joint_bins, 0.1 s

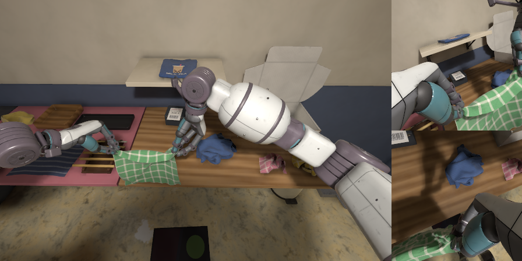R joints 76 26 -61 107 73 -106 128, 581 64 1025, -40 59 -70, 39 -59 -71, 0, tips 20 48 154, 31 62 155, 6 60 154. L joints 63 85 -65 127 59 -25 46, 579 294 1031, 15 -38 -91, -94 22 -24, 0, tips 21 -49 154, 31 -64 155, 6 -61 154. Torso joints 524. Base. Head 0 43. Camera 164 0 1504, 73 0 -68, 0 -100 0

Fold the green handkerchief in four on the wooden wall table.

132 129 122 122 130 134 125 0 128 128 128 128 128 128 128 128 128 128 124 127 123 129 128 125 1 128 128 128 128 128 128 128 128 128 127 128 128 128 128 128
